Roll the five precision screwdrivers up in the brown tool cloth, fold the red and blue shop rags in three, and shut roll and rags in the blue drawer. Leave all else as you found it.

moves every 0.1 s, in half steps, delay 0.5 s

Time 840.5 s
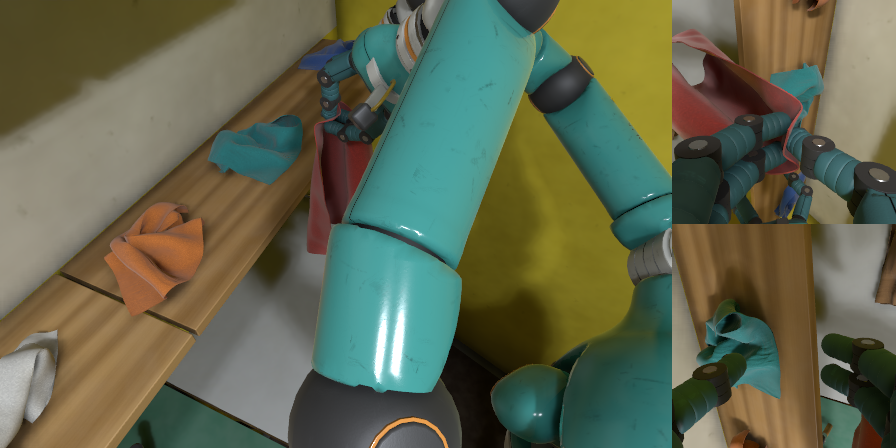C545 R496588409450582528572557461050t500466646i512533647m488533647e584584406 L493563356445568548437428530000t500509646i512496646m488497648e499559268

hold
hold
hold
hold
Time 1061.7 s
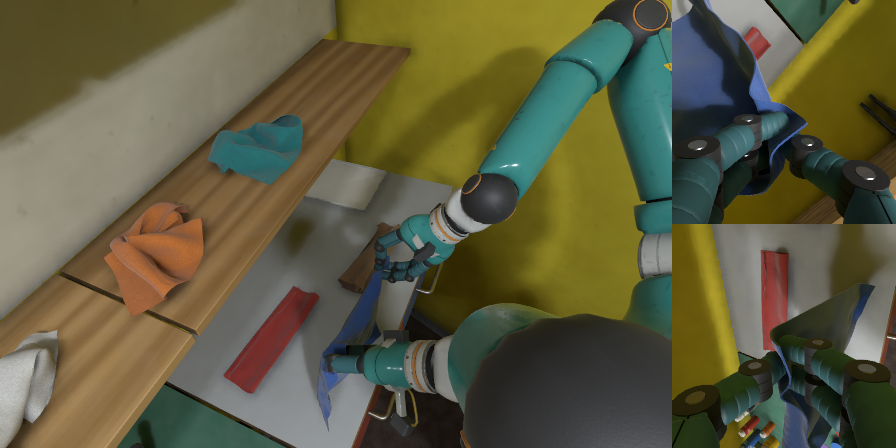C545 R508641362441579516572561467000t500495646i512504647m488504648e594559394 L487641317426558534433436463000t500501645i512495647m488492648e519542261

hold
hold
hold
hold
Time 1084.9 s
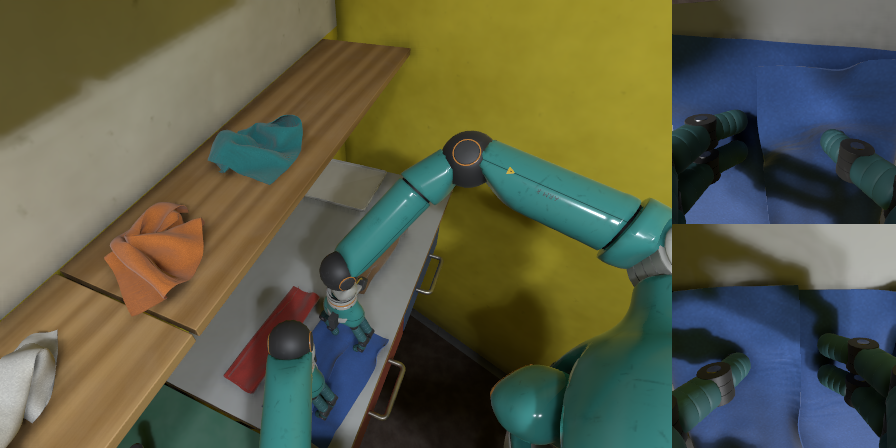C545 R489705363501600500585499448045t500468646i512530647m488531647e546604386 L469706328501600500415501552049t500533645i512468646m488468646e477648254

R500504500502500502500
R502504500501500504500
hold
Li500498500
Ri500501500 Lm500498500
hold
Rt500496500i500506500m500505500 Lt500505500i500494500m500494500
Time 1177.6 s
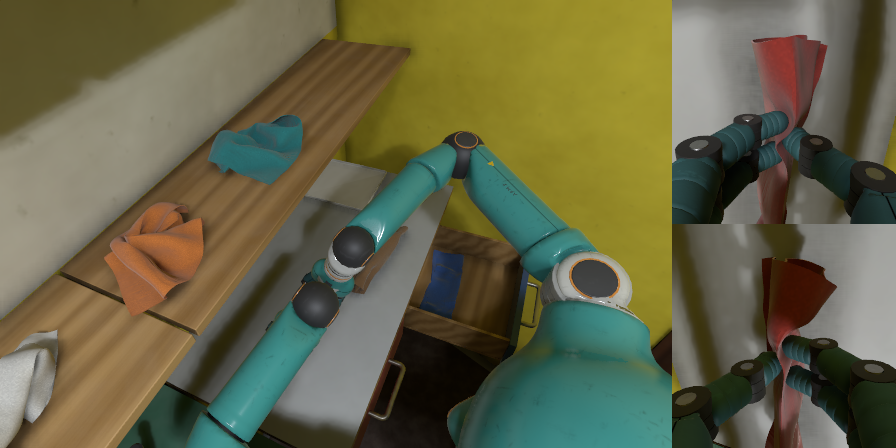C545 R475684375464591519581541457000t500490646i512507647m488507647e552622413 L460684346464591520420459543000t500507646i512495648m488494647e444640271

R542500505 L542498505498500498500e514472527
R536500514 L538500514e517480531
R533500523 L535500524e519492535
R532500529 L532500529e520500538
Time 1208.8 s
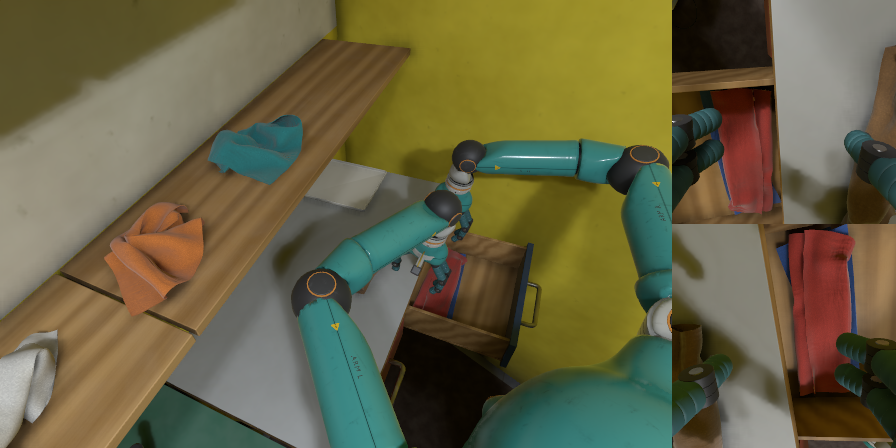C545 R551692432487599507585514450069t500456645i512542647m488542647e628624397 L528691393488599507415486551082t500550646i512451646m488451646e483629337

R445508528493504491500 L434506532495504493500
R456506521495504491500 L447506526495504493500
R471504516 L465504517497504495500
R487500508500502498500 L483500507
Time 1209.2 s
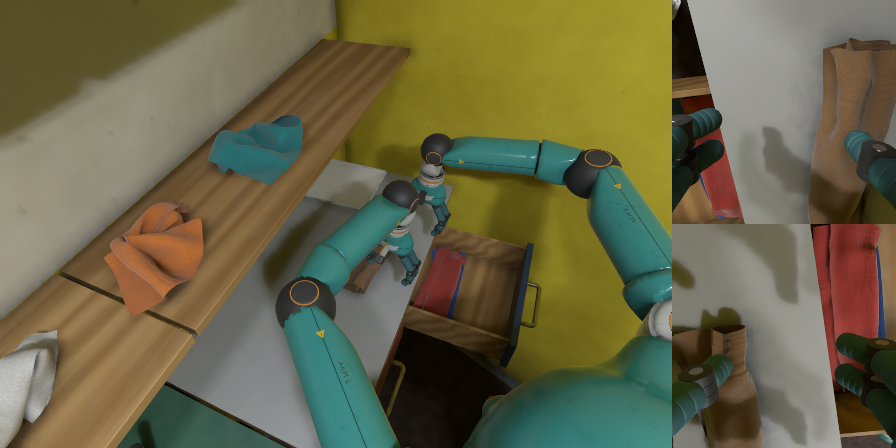C545 R538692438494600504583507444069t500456645i512542647m488542647e609627399 L514692399495600504417493556082t500550646i512451646m488451646e477632335

R497500504
L500500500
hold
Rt500496500i500504500m500504500
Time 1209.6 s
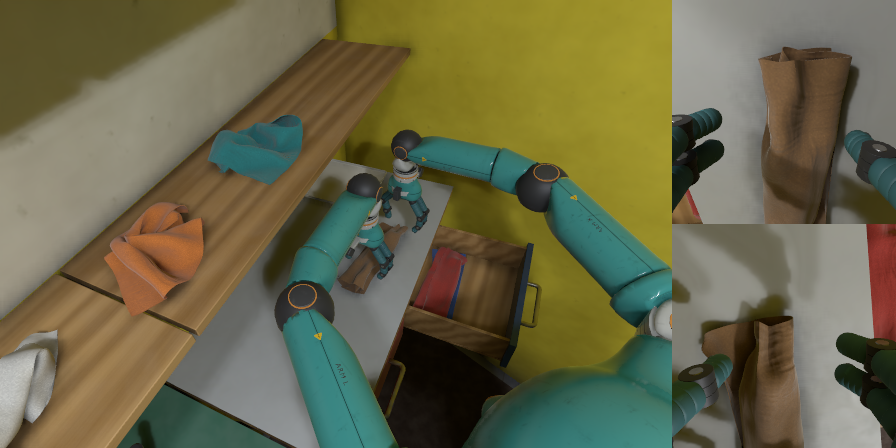C545 R528694442501600499581499442069t500456645i512542647m488542647e587631396 L501694405500600500419500558082t500550646i512451646m488451646e476634335

R496502501t500488500i500513500m500513500 L500502502
R491504503500498500500t500486500i500514500m500514500 L500504502
R489506504500496500500 L498506502
R489506504500496500500 L498506502
R491506505500496500500 L500506502
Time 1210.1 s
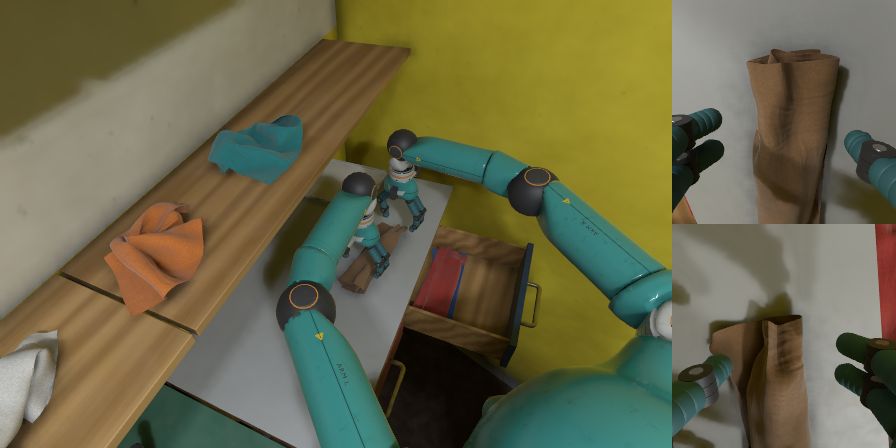C545 R527694443501600499581498441069t500456645i512542647m488542647e582632394 L499694406500600500419500559082t500550646i512451646m488451646e476634335

R491506505500496500500 L500506502
R491506505500496500500 L498506502
R489506504500496500500 L498506500
R489506506500496500500 L498506500
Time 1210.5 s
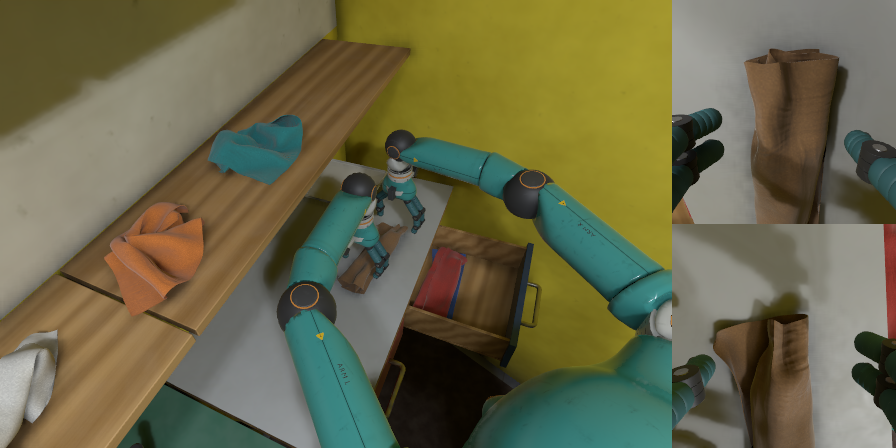C545 R526694444501600499582498442095t500443645i512556647m488556647e580633393 L499694406500600500419500559082t500550646i512451646m488451646e477634335

R489506504502496500500 L498506502
R492510501e465514480 L498510502
R500516502e469518481 L500516500
R500522498e485516492 L500518500
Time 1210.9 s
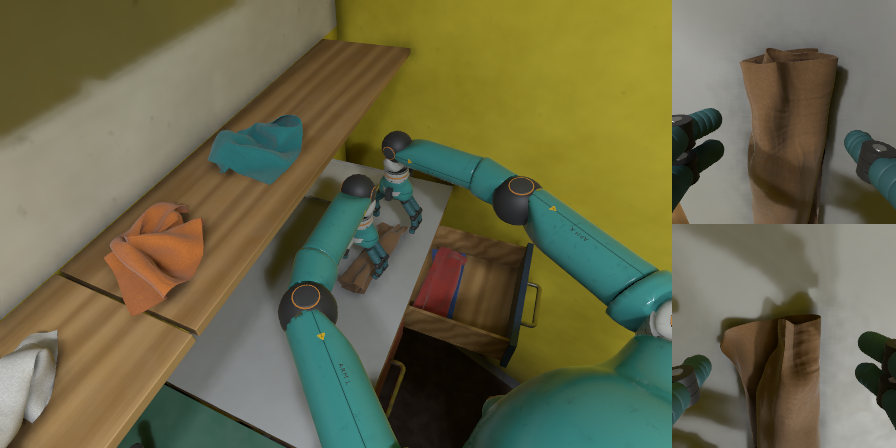C545 R524696445501600499583498445098t500442645i512557647m488557647e574634391 L499696406500600500419500559082t500550646i512451646m488451646e477635335

R502518500e501512504 L500518500
R500516500500500500500e496508497 L500516500
R500518500e491508493 L500518500
R500518500e505508505 L500518500
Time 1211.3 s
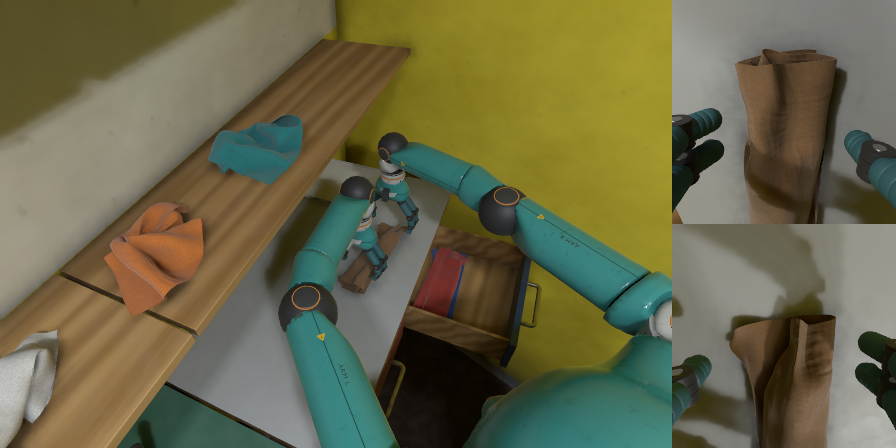C545 R522697446501600500585499447098t500442645i512557647m488557647e566637386 L498697407500600500419500559082t500550646i512451646m488451646e477636335

R500514500e524502516 L500514500
Re520498511 L500510500
R502506498
hold
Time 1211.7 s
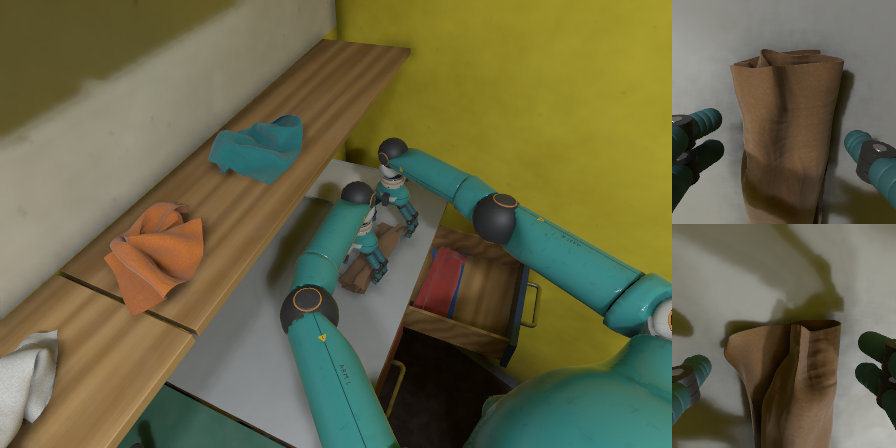C545 R522701445501600499585498447098t500442645i512557647m488557647e564640385 L499701407500600500419500559082t500550646i512451646m488451646e477638335

hold
hold
hold
R500504500 L500504500
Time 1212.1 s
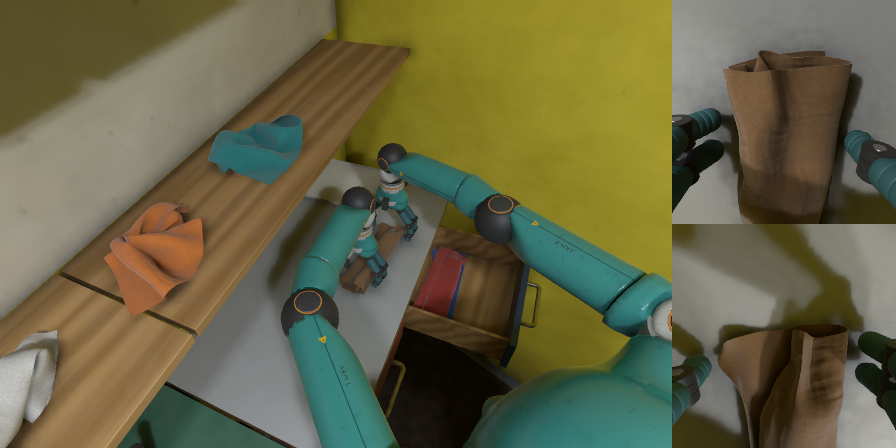C545 R522704445502600499585498447098t500442645i512557647m488557647e566641386 L499704407500600500419500559082t500550646i512451646m488451646e477640335

R500508500 L500506500
L500506500
hold
hold
hold
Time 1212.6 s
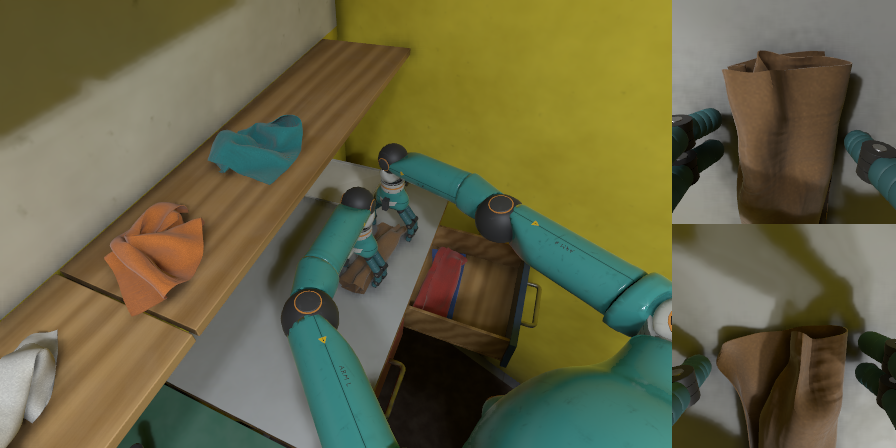C545 R522704445501600499585499447098t500442645i512557647m488557647e567641386 L498704407500600500419500559082t500550646i512451646m488451646e477640335

hold
R500502500 L500502500
hold
R500502500 L500502500
R500502500
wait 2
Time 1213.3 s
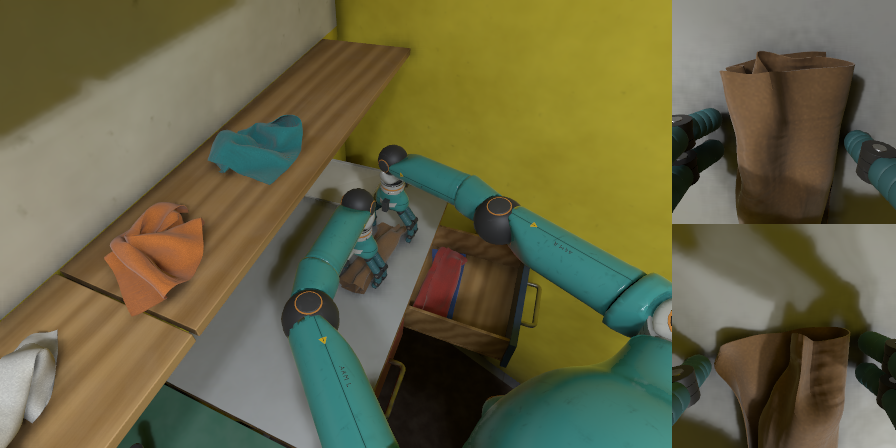C545 R522705445501600499585498447098t500442645i512557647m488557647e566641386 L498705407500600500419500559082t500550646i512451646m488451646e477640335

L500502500
L500504500
Rt500499500
hold
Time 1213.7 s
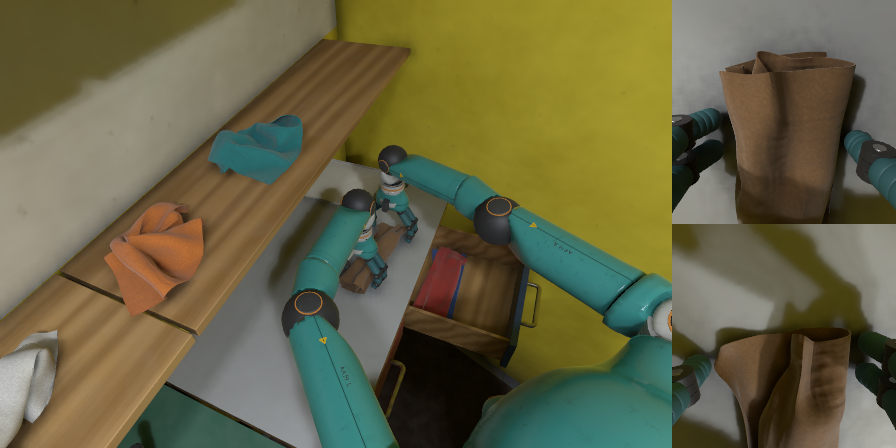C545 R522705445501600499585499447098t500442645i512557647m488557647e566642386 L498705407500600500419500559082t500550646i512451646m488451646e477641335

hold
hold
L500502500
L500504500
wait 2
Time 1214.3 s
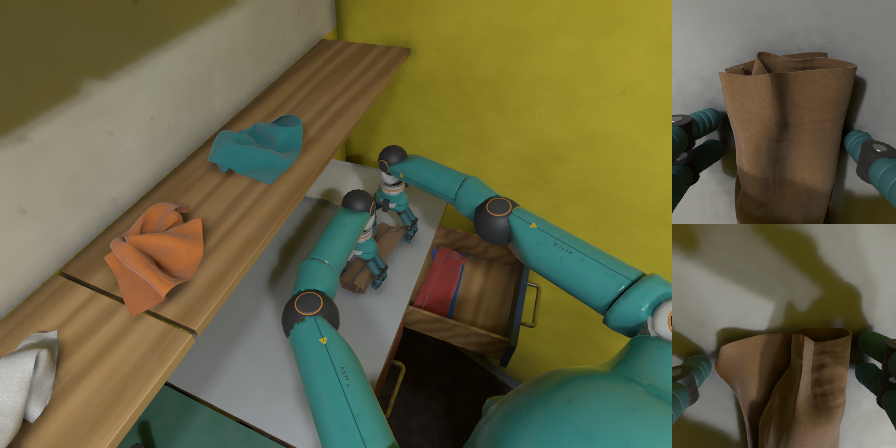C545 R522705445501600499585499447098t500442645i512557647m488557647e566642386 L498706406500600500419500559082t500550646i512451646m488451646e477641335

Rt500505501i500496500m500496500 Lt500494500i500506500m500506500
R502502500t500505500 L500502500
R504502499t500505500i500496500m500496500
R505502497i500495500m500496500 Li500506500m500506500
R507502497t500504500m500496500 L500502500i500506500m500506500
R507502497i500495500m500496500 Lt500499500
Rt500504500i500495500m500496500 L500502500t500496500i500505500m500505500
R503502496t500504500i500495500m500496500 Lt500495500i500505501m500505501
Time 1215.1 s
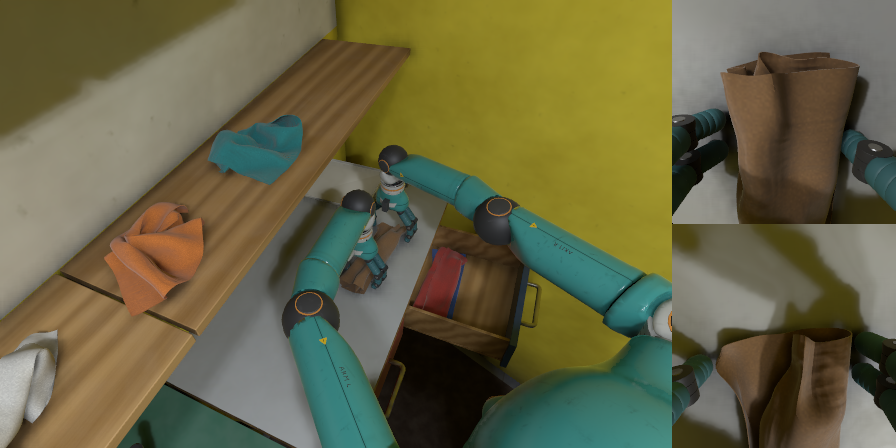C545 R522705445501600500585499447093t500443645i512554647m488554647e566642386 L499706406501600500419501559073t500545646i512455646m488455646e477641335

R503502496t500505500i500495500m500495500 L500502500t500495500i500505501m500505501
R504502499i500495500m500495500 Lt500495500i500505500m500505500
R504502499t500505500i500495500m500495500 L500502500t500495500i500505500m500505500
Ri500495500m500495500 Lt500495500i500505500m500505500
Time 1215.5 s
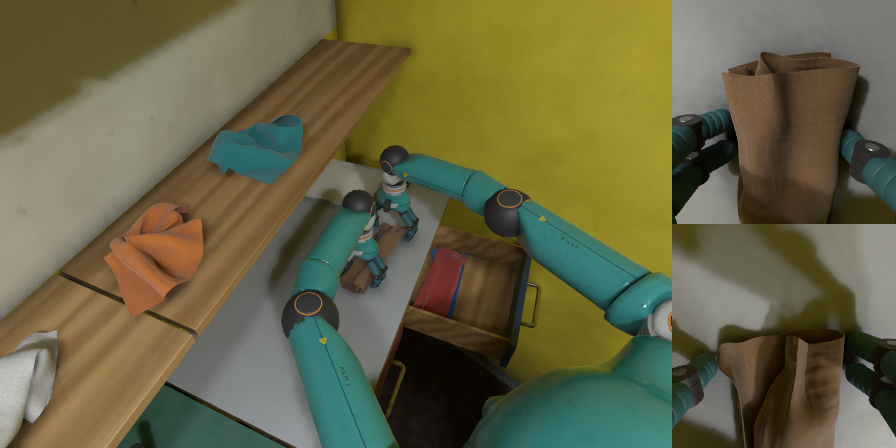C545 R523705445501600500585499447086t500446645i512549647m488549647e571640389 L499706406500600500419500559067t500544646i512459646m488460646e477641335

R502502498t500504500i500495500m500495500 Lt500495500i500505500m500505500
R502502498t500504500i500495500m500495500 L500502500t500495500i500505500m500505500
R502502498t500505500i500495500m500495500 Lt500495500i500505500m500505500
R502502498t500506501i500495500m500495500 Lt500495500i500505500m500505500
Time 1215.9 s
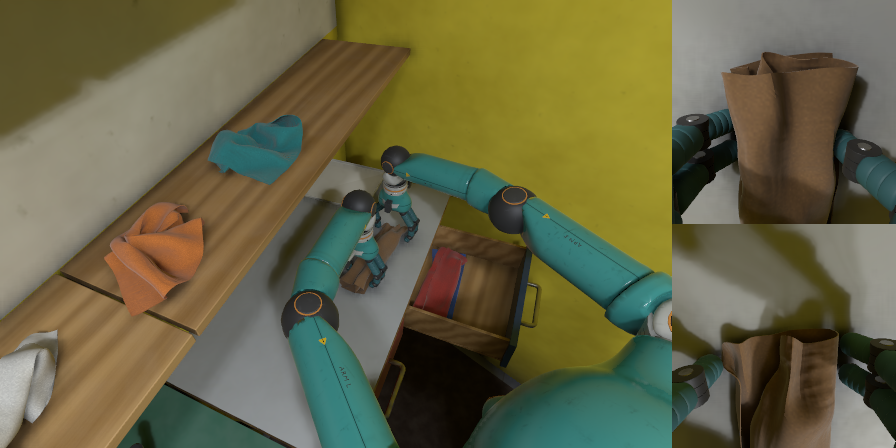C545 R524705444501600499585499447077t500450645i512544647m488545647e574639391 L499706406500600500419501559057t500538646i512463647m488464647e477641335

R504502499i500495500m500495500 L500502502t500495500i500505500m500505500
R504502499t500505500i500495500m500495500 Lt500495500i500505500m500505500
R504502499t500505500i500495500m500495500 Lt500495500i500505500m500505500
R504502499t500505500i500495500m500495500 Lt500494500i500505500m500505500
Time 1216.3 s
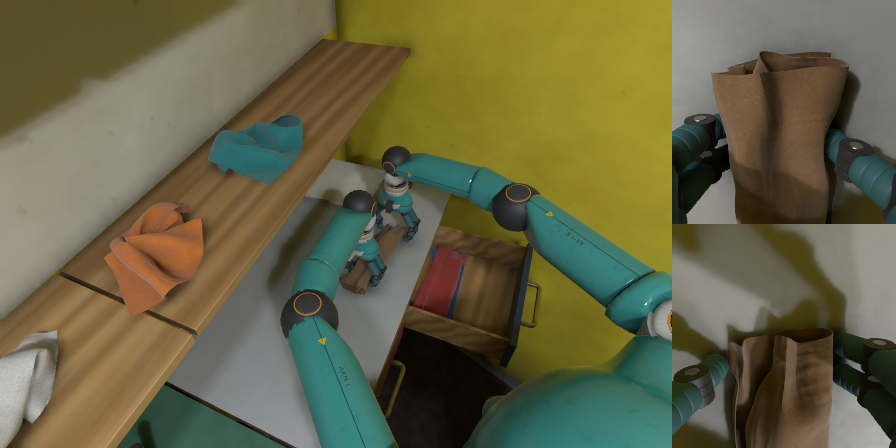C545 R524705444501600499585499447068t500454645i512539646m488540647e576639392 L499706406500600500419500559047t500532646i512468647m488469647e477641335

R505502497t500505500i500495500m500495500 Lt500494500i500505500m500505500
Rt500505500i500495500m500495500 Lt500494500i500505500m500506500
R504502499t500505500i500495500m500495500 Lt500498499i500506499
R504502499t500505500i500495500m500495500 L500504500i500506499m500507499
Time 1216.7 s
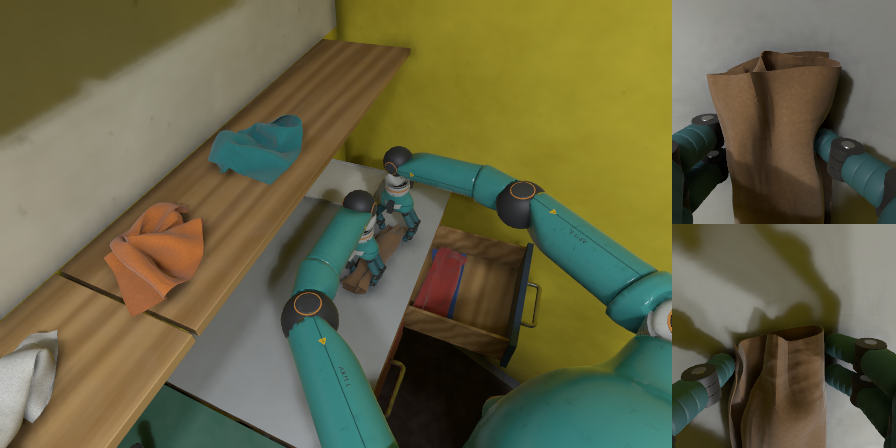C545 R525705444501600499585499447058t500459646i512534647m488534647e578638393 L499706406500600500419500559037t500527646i512472647m488473647e477641335

R504502499t500505500i500495500m500495500 Li500506500m500507499
R504502499t500505500i500495500m500495500 Li500506500m500507499
R505502497t500505500i500495500m500495500 Lt500498499i500506499m500507499
Rt500505500i500495500m500495500 Li500507499m500507499
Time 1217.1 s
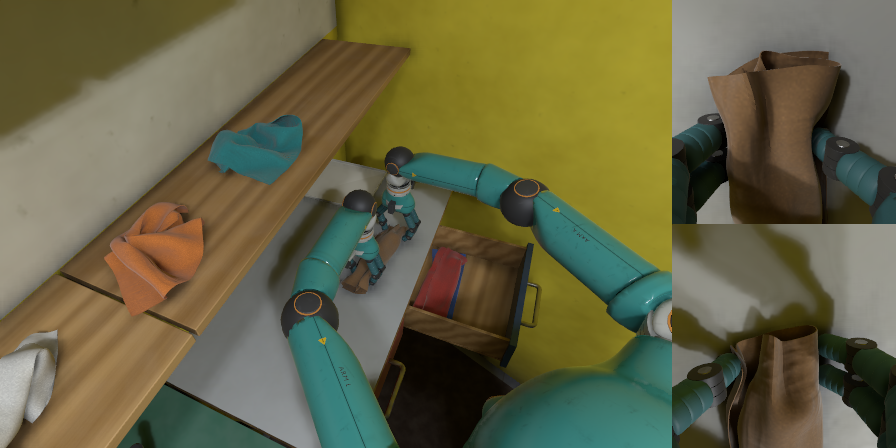C545 R525705443501600499585499447048t500463646i512528647m488528647e580638394 L499706406500600500419500559033t500525647i512475647m488475647e477641335

R502502498t500506500i500495500m500495500 Li500506499m500507499
R502502498t500506500i500495500m500494500 Lt500498499i500506499
R504502499t500506500i500495500m500494500 Li500506500m500506500
R504504499t500506500i500495500m500494500 Lt500499500m500506500
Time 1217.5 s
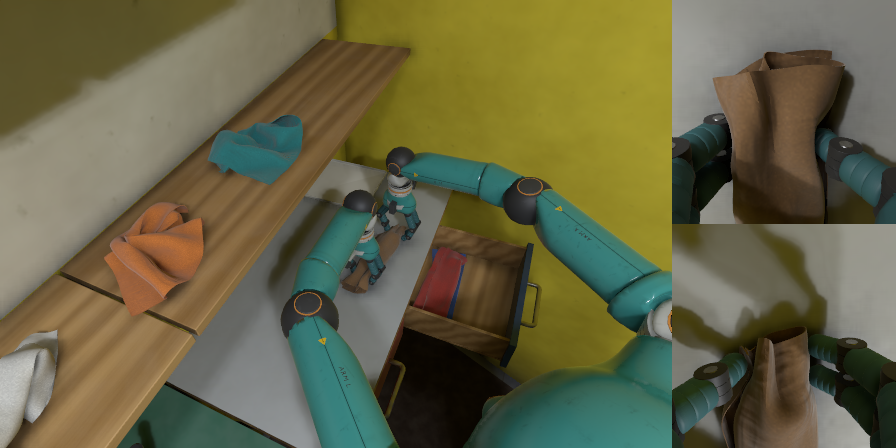C545 R526705443501600499585499447038t500467646i512522647m488522647e581637394 L500706406500600500419500559031t500526646i512479647m488478647e477641335

Rt500506500i500495500m500494500 Li500505500m500506500
Rt500506500i500495500m500494500 Li500506500m500507500
Rt500506500i500495500m500494500 Li500506499m500507499
R502504500t500507500i500495500m500494500 Li500507499m500507499
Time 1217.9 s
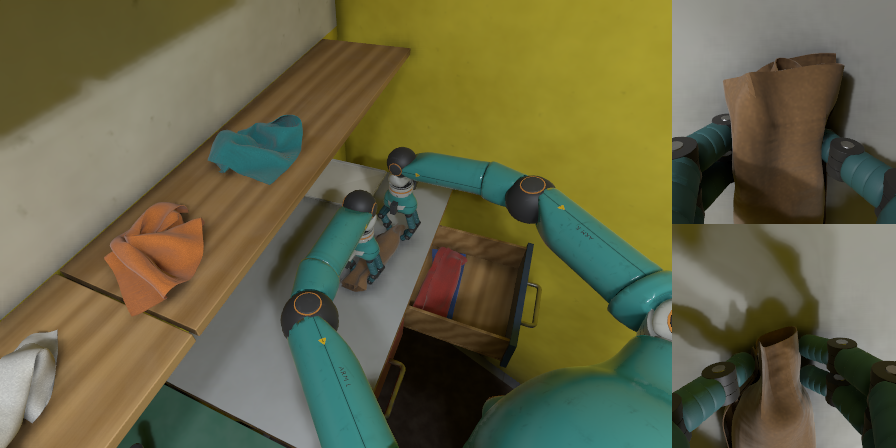C545 R527705442501600499585499447027t500472646i512517647m488516647e583637395 L499706406500600500419500559027t500527646i512484646m488482647e477641335

Rt500507499i500494499m500493499 Li500507499m500507499
Rt500508499i500494499m500493499 Lm500507499
Rt500508499i500494499m500494499 Li500506499m500507499
Rt500507499i500495500 Li500507499m500507499
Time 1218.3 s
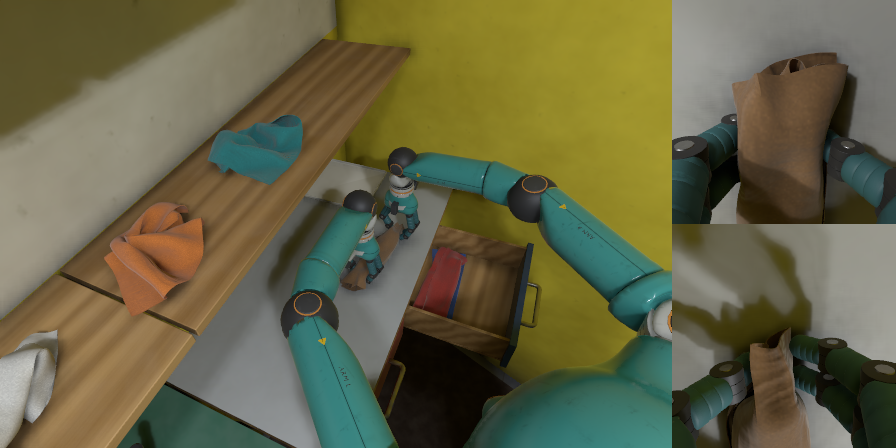C545 R527705442501600499585499447017t500477646i512511647m488510647e584637395 L500706406500600500419500559023t500527646i512489647m488486648e477641335

Rt500502499i500494500 Lm500507499
Rt500505498i500497499 Li500506499m500507499
Rt500509497i500495497m500494498 Lt500495498i500503498m500504498
Rt500513495i500494496m500492496 Lt500491498i500506497m500506497
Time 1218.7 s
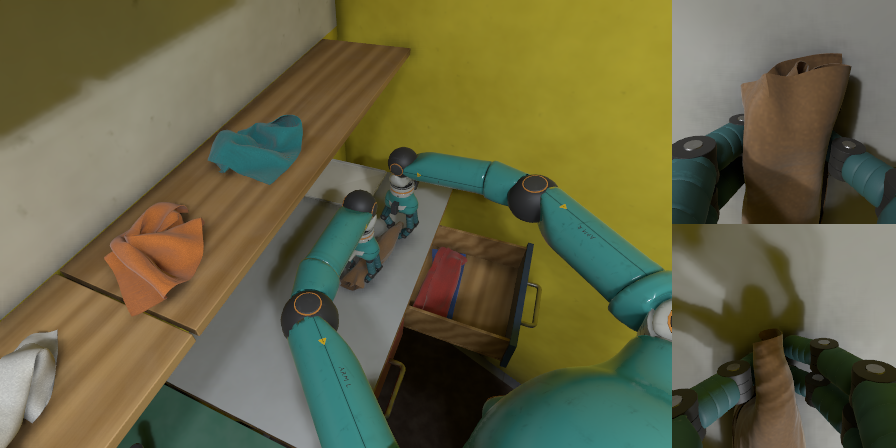C545 R527705442501600499585499447006t500482646i512506647m488503647e584637395 L500706406500600500419500559019t500528646i512493647m488491647e477641335

Ri500493496 Lt500488497i500507496m500508496
Rm500492496 Lt500488497i500508497
Ri500494497
hold
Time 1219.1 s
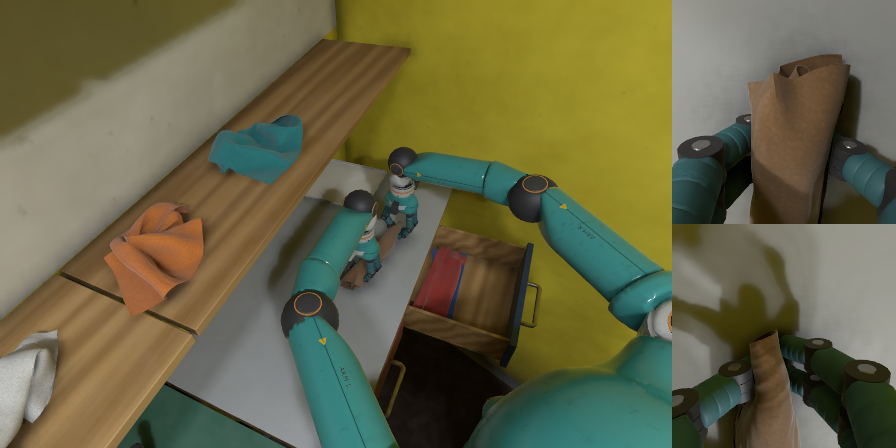C545 R527705442501600499585499447004t500482646i512504647m488503647e584637395 L500706406500600500419500559017t500529646i512496648m488495648e477641335

hold
hold
hold
hold
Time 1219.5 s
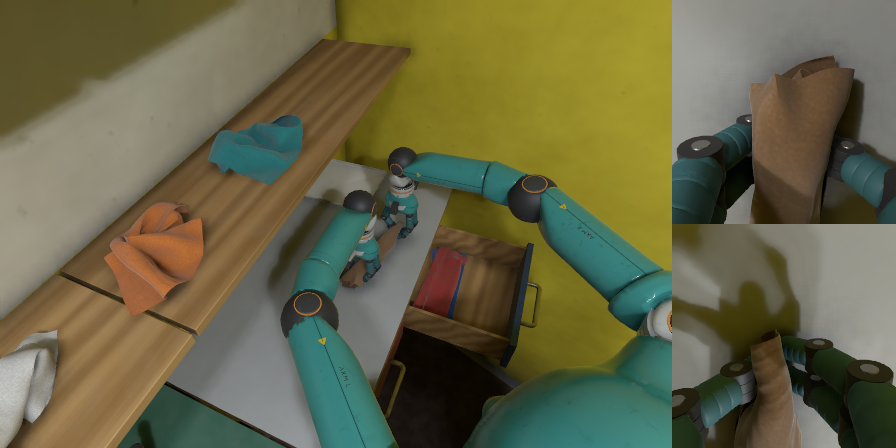C545 R527705442501600499585499447002t500484646i512504646m488503647e584637395 L499706406500600500419500559013t500527646i512497647m488497646e477641335

hold
hold
hold
hold
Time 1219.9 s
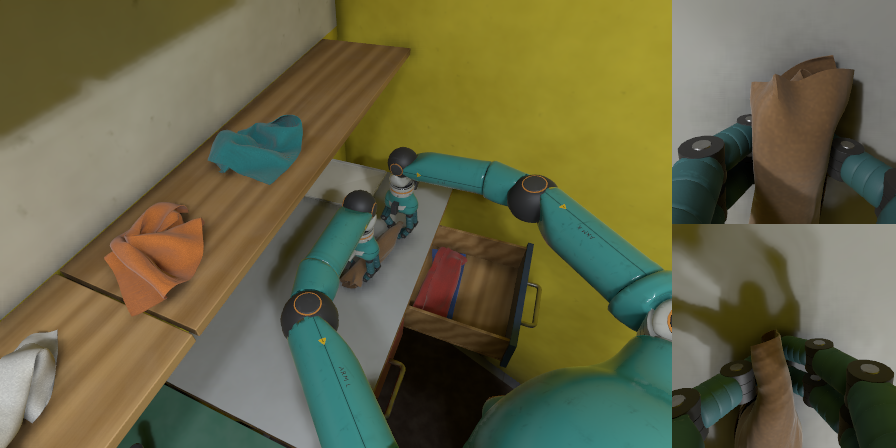C545 R527705442501600499585499447003t500484646i512504646m488503647e584637395 L499706406500600500419500559013t500527646i512497647m488497646e477641335

hold
hold
hold
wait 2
R500500500 L500500500
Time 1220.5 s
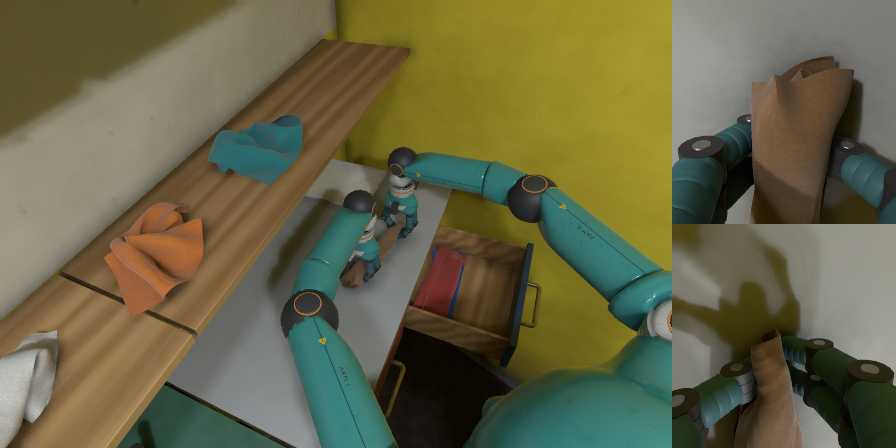C545 R527705442501600499585499447003t500484646i512504646m488503647e584637395 L499706406500600500419500559013t500527646i512497647m488497646e477641335

R500498500 L500496500
R500494500 L500494500
R500490500 L500490500
R500488502 L500488500
R500488502 L500488500
R500488500 L500490500i500508496
R500488500 L500488500
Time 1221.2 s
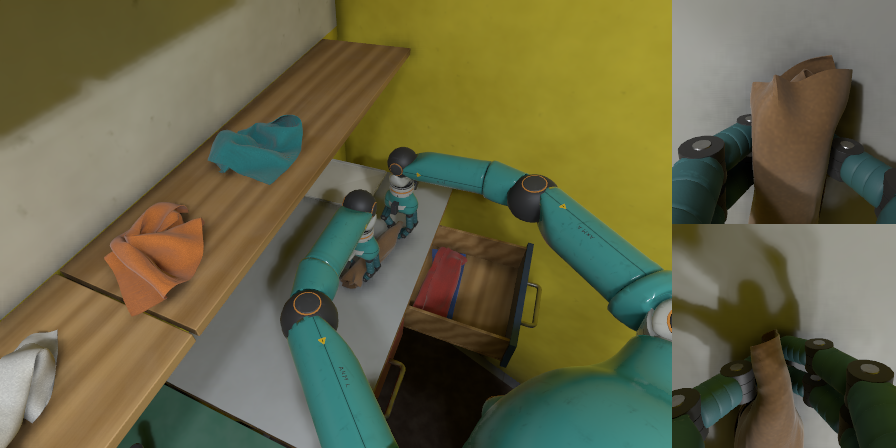C545 R527705442501600499585499447002t500484646i512504646m488503647e584637395 L499705406500600500419500559013t500526646i512497647m488497646e477641335

R500490500 L500488500
R500492500 L500492500
R500494500 L500496500
hold
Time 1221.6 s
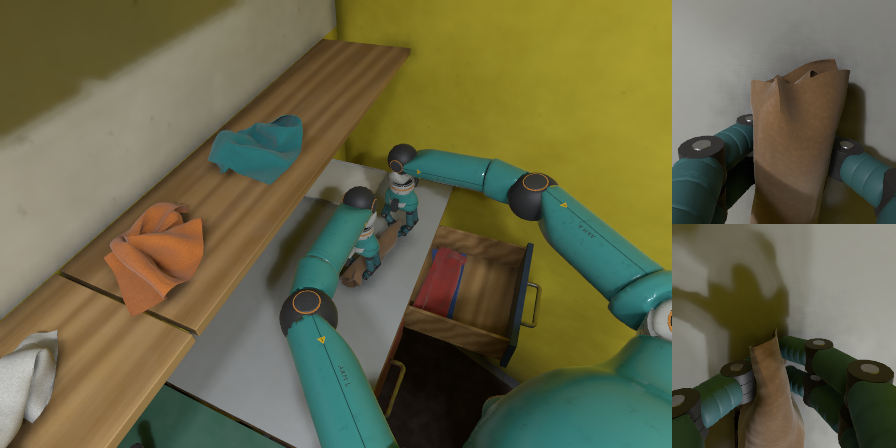C545 R527702442501600499585498447002t500484646i512503646m488503647e584636395 L499703406500600500419500559013t500526646i512497647m488497646e477639335

hold
hold
hold
hold
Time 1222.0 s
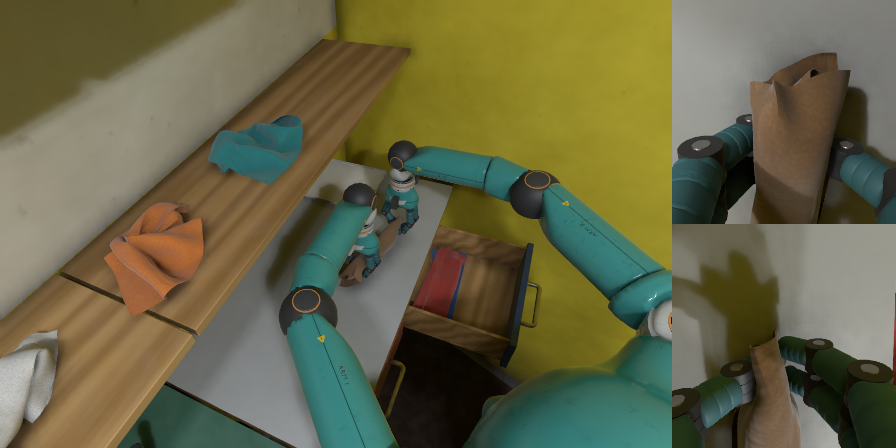C545 R527700442501600499585499447002t500484646i512503646m488503647e584634395 L499701406500600500419500559012t500526646i512497647m488497646e477638335

hold
hold
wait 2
R500494498 L502492498
R502488498 L504484499
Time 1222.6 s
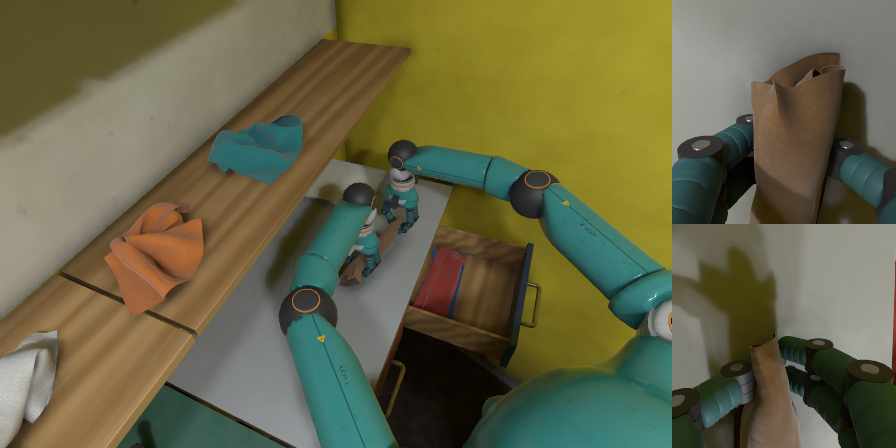C545 R527700442501600499585499447002t500484646i512503646m488503647e584634395 L499701406500600500419500559012t500526646i512497647m488497646e477638335

R507480497 L504474499
R509478497 L509470497
R514480498502498502500 L517472495502498502500
R519484497502496502500 L525480494502496502500
R525486498504494503500 L529484495502494502500
R525488498503494505500 L532486493504494503500
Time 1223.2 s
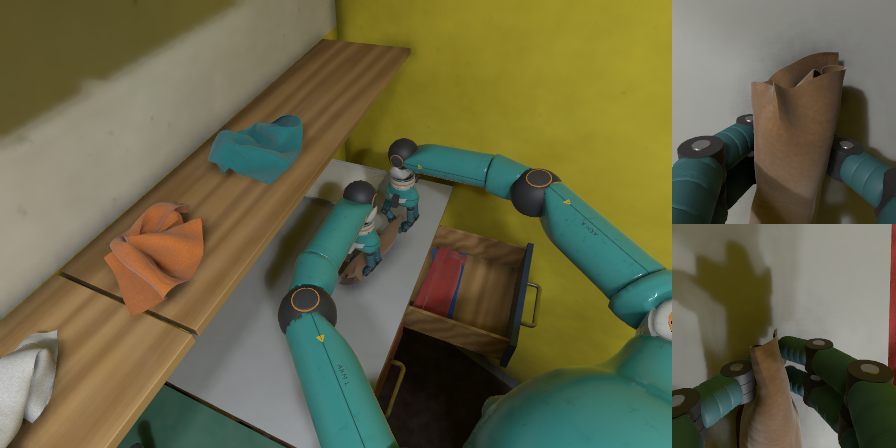C545 R528699442501600499585499447002t500484646i512503646m488503647e585633395 L500699406500600500419500559012t500526646i512497647m488497646e477637335

R525488498501494504500 L532486493504496503500
R525490498502496502500 L530486493502494502500
R526494500502496502500 L532490493501494504500
R526496500502494502500 L533496495501496504500
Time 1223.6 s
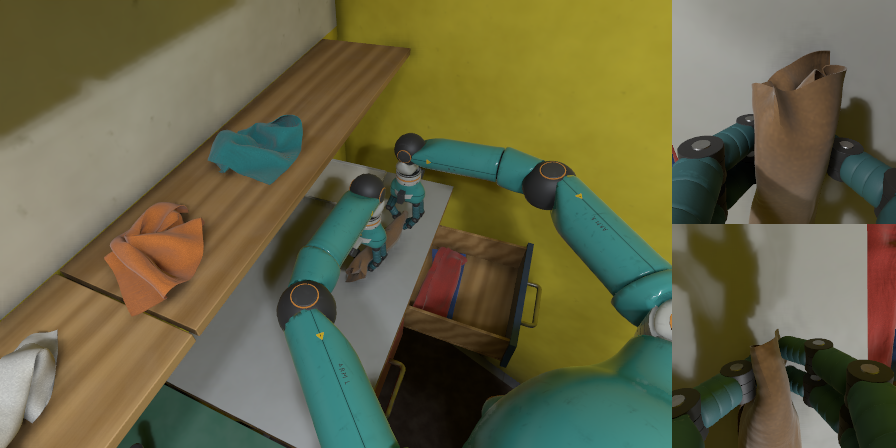C545 R531695441500600500586500449002t500484646i512503646m488503647e590630397 L504694405499600501418499557012t500526646i512497647m488497646e477634335

R527498498501494504500 L533498495502496502500
R527498498501496504500 L533498495502494502500
R526500500502496502500 L533498495504494503500
R526500500502494502500 L533500495504494503500
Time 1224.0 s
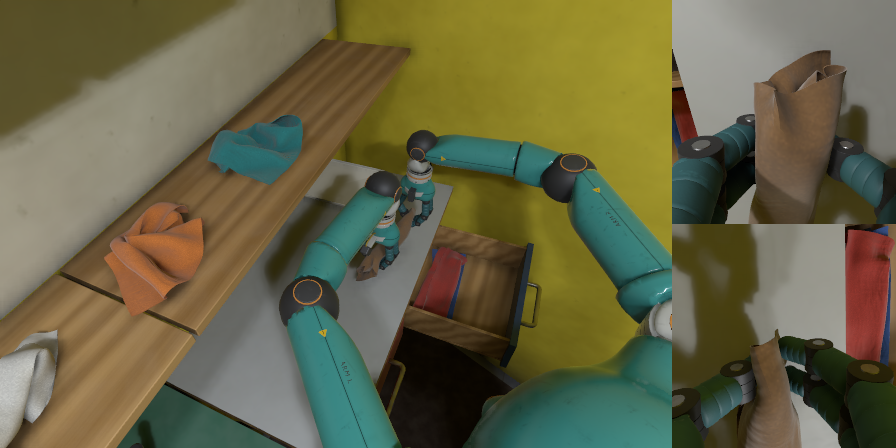C545 R536692441497600502588503452002t500484646i512503646m488503647e599628398 L510691404497600503416496554012t500526646i512497647m488497646e478632335

R527500498502494502500 L533500495502496502500
R529498498502496502500 L535498495502496502500
R528498500501496504500 L533498495501494504500
R524498500501496504500 L531500495
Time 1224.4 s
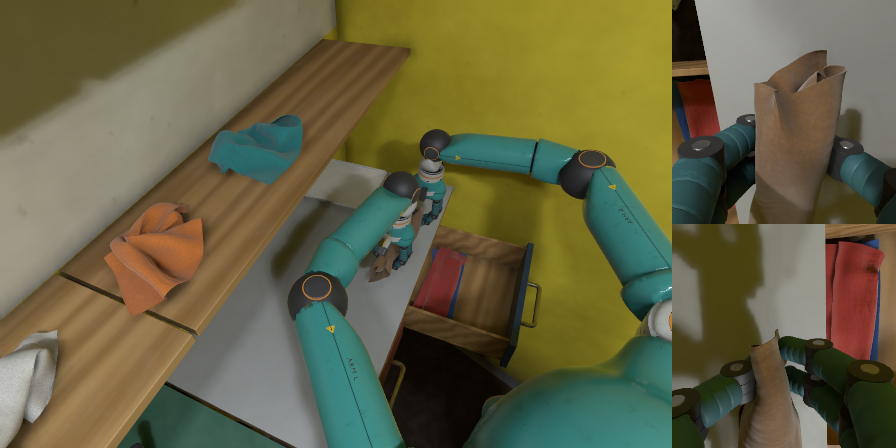C545 R542692441495600503589506455002t500484646i512503646m488503647e607627399 L518690403494600504414493551012t500526646i512497647m488497646e481631337

R520500499502496502500 L527500496502496502500
R514500500 L519498497
hold
R502500500
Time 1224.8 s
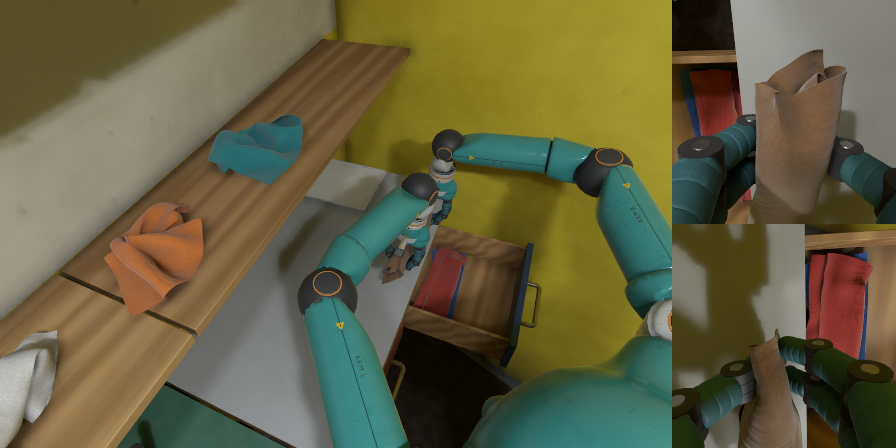C545 R548692441493600505591508459002t500484646i512503646m488503647e614626399 L525690402492600506412490547012t500526646i512497647m488497646e485630338

hold
hold
hold
hold
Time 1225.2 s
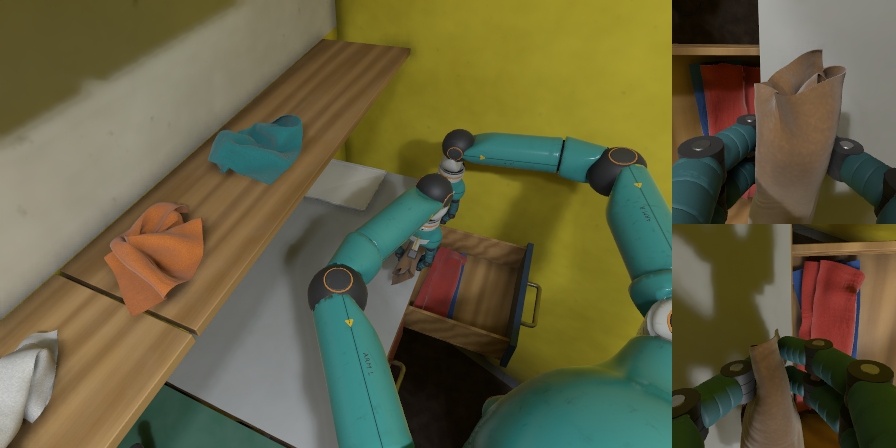C545 R551692441491599505592510461002t500484646i512503646m488503647e620626399 L530690401490599506412488545012t500526646i512497647m488497646e489630339

R509500497500498500500 L509500497500498500500
R519502497 L519502495
R529502495500498500500 L532502493500498500500
R533502493500496500500 L535502493500498500500
R535502493 L538502492500496500500
R537504494500496500500 L540504490
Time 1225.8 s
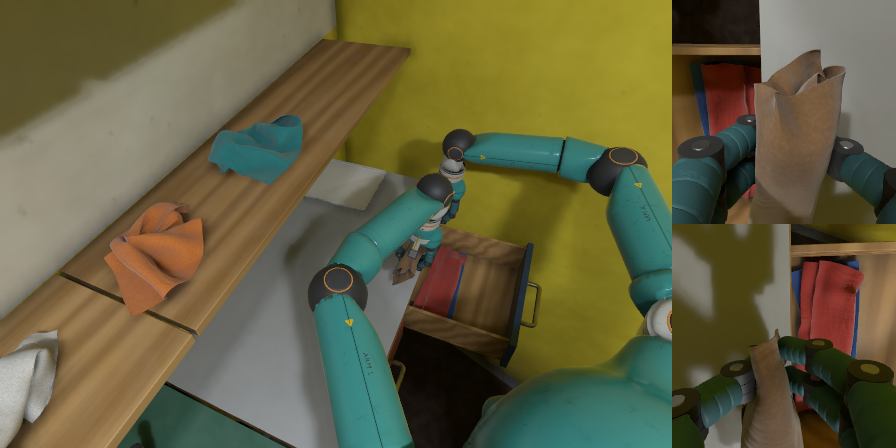C545 R551692441491599505592510461002t500484646i512503646m488503647e620626399 L530690401490599506412488545012t500526646i512497647m488497646e489630339

R537504494500496500500 L540504490500496500500
R537504494500496500500e534492489 L540504492
R535502493500496500500e532492489 L538502492500496500500
R535502493e530490489 L538502490
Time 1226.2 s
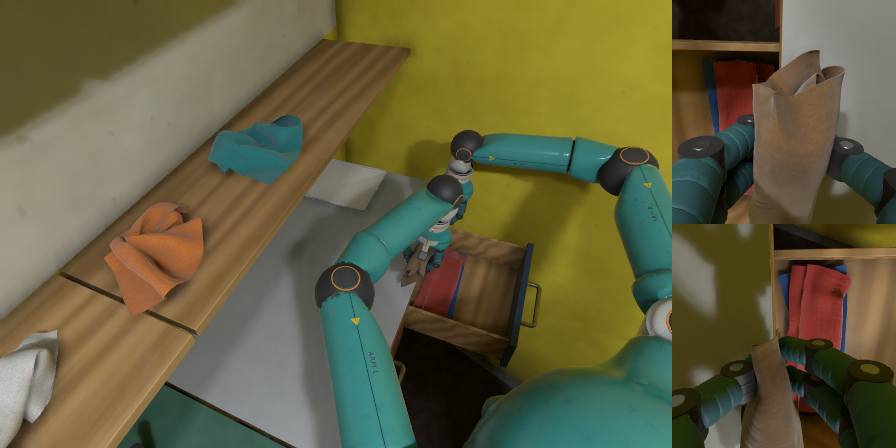C545 R557692440491599505592510463002t500484646i512503646m488503647e625626398 L535690400490599506411488544012t500526646i512497647m488497646e492630340

R536506492500496500500e534496487 L538504490500496500500
R534506491e530496489 L540504492
R532514493498498500500e526502490 L536510492500498500500
R528518492 L534514491500498500500
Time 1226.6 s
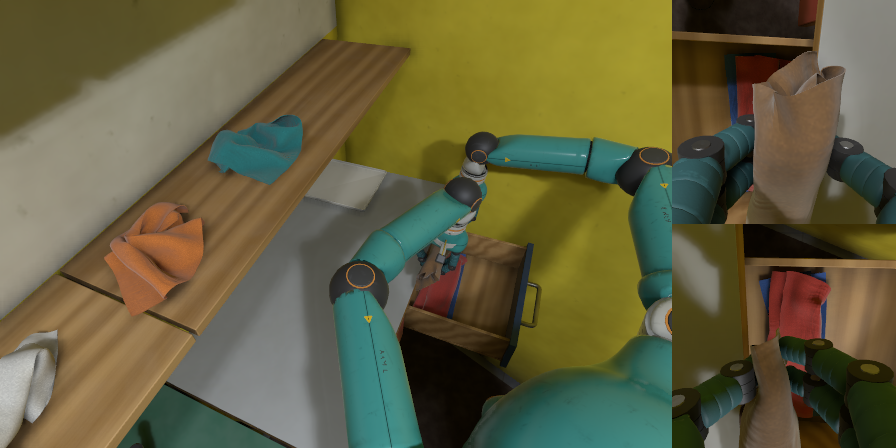C545 R565693438491599505593510466002t500484646i512503646m488503647e633625396 L544691398490599505410488541012t500526646i512497647m488497646e498630341

R526528490500498500500 L528526490
R526526492500498500500 L528526488500498500500
R526526492500498500500 L528526488
R526526492500498500500 L530526489500498500500
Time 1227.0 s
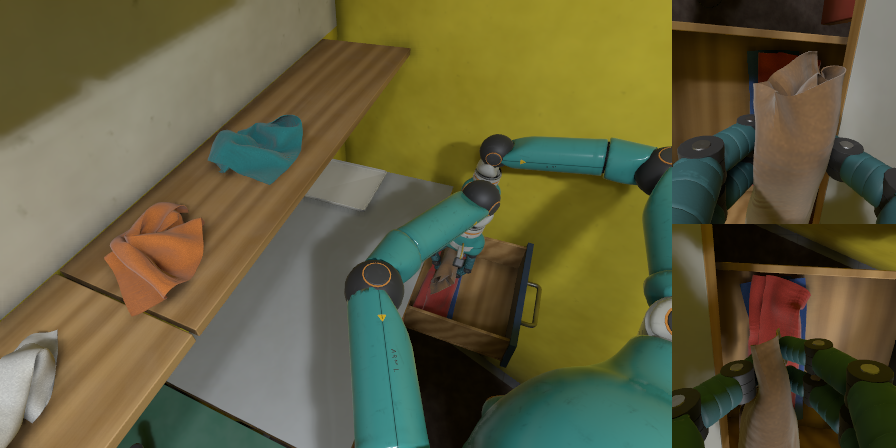C545 R572694437491599505594510468002t500484646i512503646m488503647e639624393 L552692396489599505409488539012t500526646i512497647m488497646e504631342

R526526492500498500500 L530526491
R524526492500498500500 L528526490500498500500
R517530493 L521528493
R511534496 L517532495
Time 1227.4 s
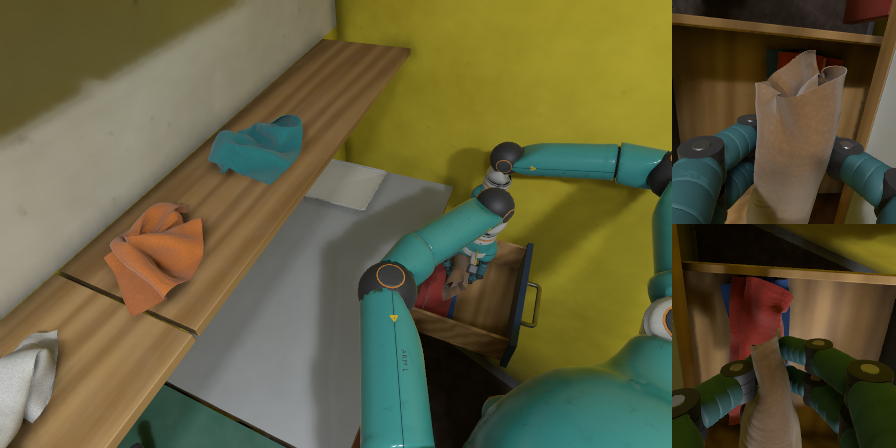C545 R578699435491599505595510469002t500484646i512503646m488503647e644625392 L558696394489599505408488538012t500526646i512497647m488497646e509633342

R509536497 L513536496
R509536497 L509538495
R509536495 L509538495
R507536495 L509538495
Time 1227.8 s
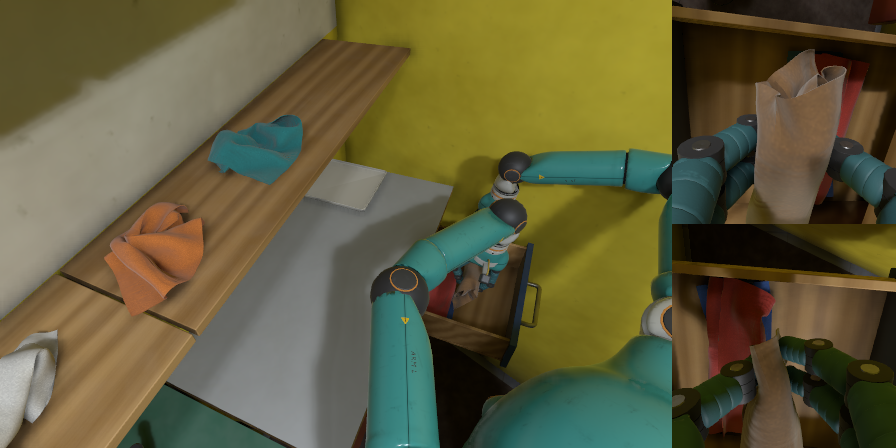C545 R583705433491599505595510471002t500484646i512503646m488503647e648626390 L565702392489599505408488536012t500526646i512497647m488497646e514636342

R507536497 L509538497
R506536499 L505540497
R504536499 L505540497
R502534498 L502536498
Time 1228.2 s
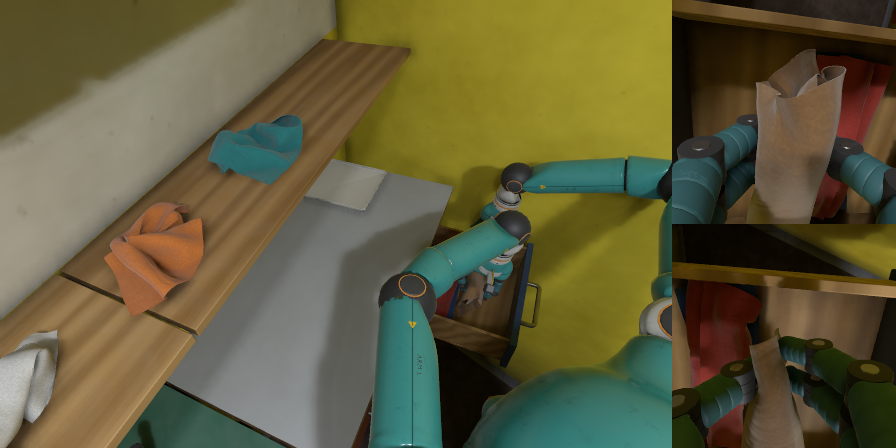C545 R586712432491599505595510471002t500484646i512503646m488503647e649628390 L568709391489599505408488536012t500526646i512497647m488497646e517641341

R502528498 L502530500
R500520500 L502520500
R500510500 L500510500
hold
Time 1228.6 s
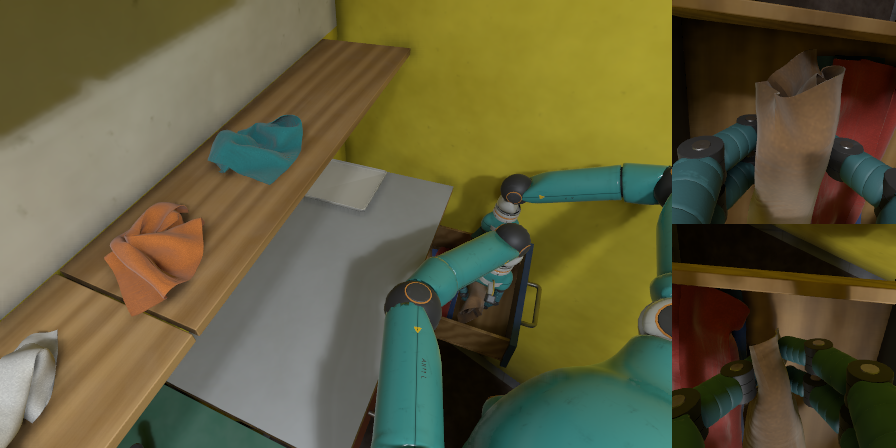C545 R587720432491599504595510471002t500484646i512503646m488503647e649631390 L569718390489599505408488536012t500526646i512497647m488497646e519645341

L500500500
hold
R500500500
R500504500 L500504498
